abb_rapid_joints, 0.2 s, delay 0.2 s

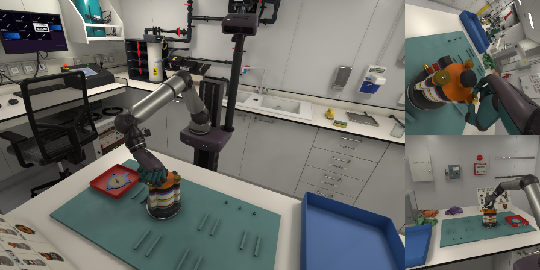R joints -2 43 -5 60 46 71 -120, 683 110 162, 34 4 -94, -13 99 0, 9, tips 16 30 106, 18 64 108, 6 43 65, -9 40 58, -21 40 53. Torso joints 694. Base. Camera 1087 473 661, -81 -35 -47, -43 90 6
MoveAbsJ [-1.8,43.2,-5.2,60.3,46.2,70.8,-119.9], vmax, fine, tool0;
g_MoveTo 8.9;
Set_thumb [16.5,29.7,106.4];
Set_index [17.6,63.9,108.1];
Set_middle [6.2,43.3,65.2];
Set_ring [-9.4,40.5,57.6];
Set_little [-21.2,40.0,52.8];
Set_torso [694.5];
Set_base [0.0,0.0,0.0];

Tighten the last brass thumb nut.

MoveAbsJ [-4.3,40.2,-8.2,65.6,48.3,63.9,-114.9], vmax, fine, tool0;
g_MoveTo 0.0;
Set_thumb [20.5,55.1,91.8];
Set_index [23.7,38.0,90.5];
Set_middle [6.2,44.4,62.9];
Set_ring [-10.4,41.6,56.3];
Set_little [-21.1,40.5,51.4];
